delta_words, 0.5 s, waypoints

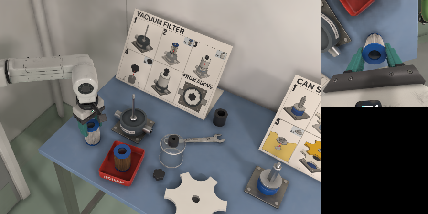R -185 992 796, 0 100 0, -66 0 -75, 55. Camera 1065, 4 74 67, 100 -6 0

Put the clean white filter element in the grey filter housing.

R right 13 up 176 away 7 ccw 4 close 5
